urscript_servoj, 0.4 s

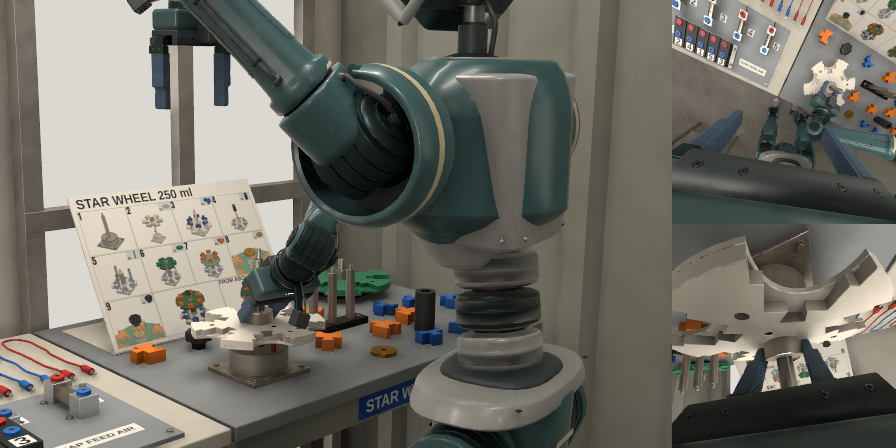R joints 88 12 -126 114 -144 93 -41, 440 -88 104, 69 -27 -67, 36 93 0, 47. L joints 142 27 -114 94 -45 92 -122, 402 108 464, 0 0 -100, 0 -100 0, 110. Torso joints 493. Base. Camera -471 1078 527, 54 -82 -18, -84 -55 1
servoj([1.5374, 0.2043, -2.1979, 1.9880, -2.5072, 1.6191, -0.7185]) # right
rq_move(146) # right
servoj([2.4824, 0.4745, -1.9844, 1.6427, -0.7848, 1.6042, -2.1333]) # left
rq_move(0) # left
set_torso([0.493])
set_base([0.000, 0.000, 0.0000])

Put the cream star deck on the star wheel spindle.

servoj([1.5180, 0.1958, -2.2088, 1.9709, -2.5246, 1.6117, -0.7087]) # right
rq_move(174) # right
servoj([2.4831, 0.4766, -1.9845, 1.6449, -0.7848, 1.6039, -2.1331]) # left
set_base([0.000, 0.000, 0.0001])
